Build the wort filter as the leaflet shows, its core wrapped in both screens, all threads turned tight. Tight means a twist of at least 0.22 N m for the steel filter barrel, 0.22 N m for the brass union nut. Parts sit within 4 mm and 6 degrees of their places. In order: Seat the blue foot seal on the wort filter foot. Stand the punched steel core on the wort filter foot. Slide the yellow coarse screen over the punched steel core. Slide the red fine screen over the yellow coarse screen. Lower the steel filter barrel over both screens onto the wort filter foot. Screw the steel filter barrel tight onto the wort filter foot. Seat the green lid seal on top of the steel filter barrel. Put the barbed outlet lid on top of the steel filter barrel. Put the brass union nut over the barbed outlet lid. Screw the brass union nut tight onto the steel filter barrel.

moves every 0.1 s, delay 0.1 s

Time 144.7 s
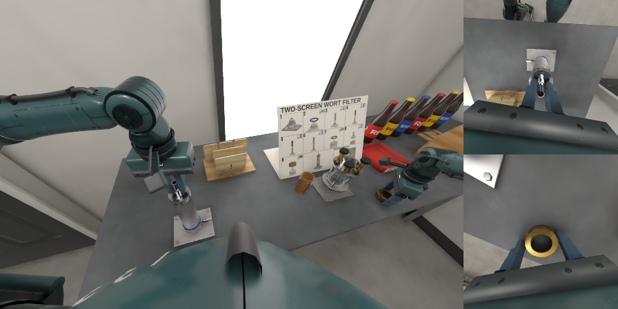C545 R648638327500600500554500584059e627546265 L467581302500600501400501491022e392537296 E503545

hold
R500498500 L500498500
R500488500 L500487500
R500475500 L499475501
R498460499 L493465507
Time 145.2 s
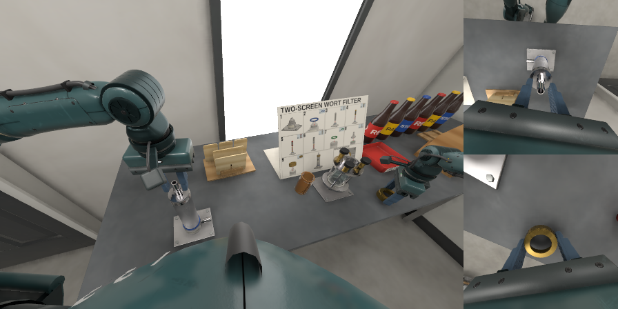C545 R648633327500600500554500584058e628543263 L467576302501600501400501491032e393534296 E503545

R494450499 L484462515500500500528
R490446498 L473473526
R486447497 L464487535
R480450497 L460493539
R474453497 L460494539e487500485
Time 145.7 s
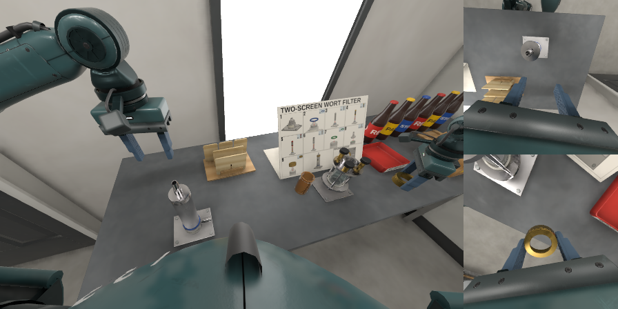C545 R643608326500600500554500584058e631536254 L454564314501600501400501491060e387532291 E503545

R469458496500498500500e502489489 L461495539e490498488
R466463495500495500500 L460495539e493493490
R464469495499489500500 L460495540e496494494
R462475494499484500500 L460494540e500496499
R460480495500481501500 L461495539
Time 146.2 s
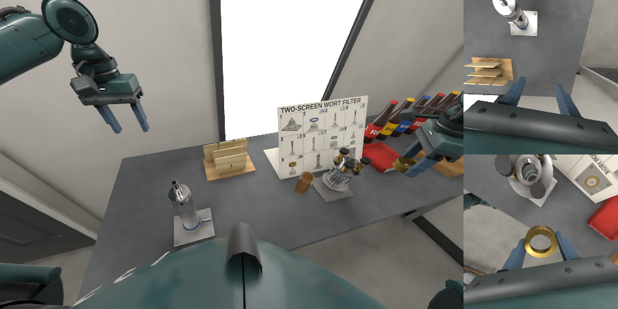C545 R625588324501600500543499590058e632532249 L432560335501600500400501491060e382530285 E503545

R459484495500481501500 L463495537
R458487494499481500500 L470496531
R457490494499482500500 L478498523
R457492494500482501500 L488499512
R457494493500481501500
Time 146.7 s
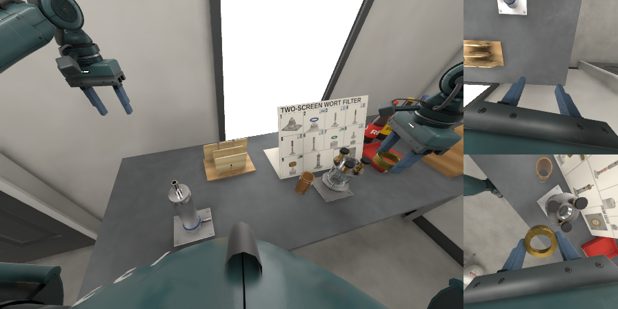C545 R602580320501600500510500600058e632529251 L416558351502600500400502491060e385529287 E503545

R456494494500481500500e494489514
R456495494500482500500e492487517
R456495494500482501500e491488518
R457495494500482501500e489488520
R456495494500482500500
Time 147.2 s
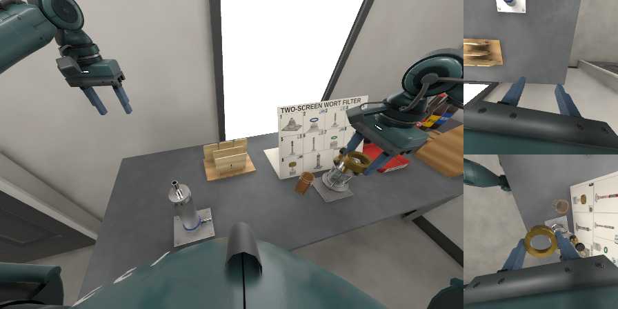C545 R576577316500600500471500596058e627523261 L416558351501600501400501491060e385529288 E503545

R456495494500481500500
R456495493499481500500
R456495493500482501500
R453495493500482501500e476485527
R452494494500482500500e472484528
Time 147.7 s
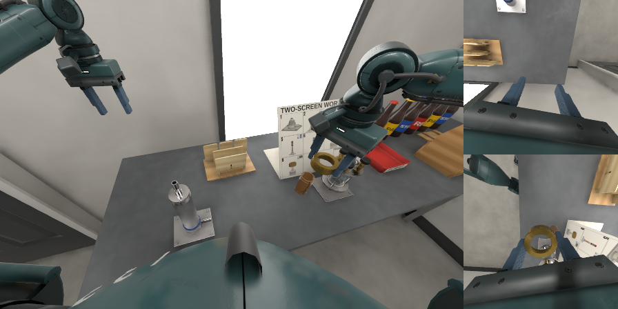C545 R551575312500600500440500580058e616516275 L416558351501600501400501491060e385529288 E503545

R451494493500482500500e468486529
R451495493500482500500e466488528
R451495493500481501500e464489526
R451494493500481501500
R451494493500482500500
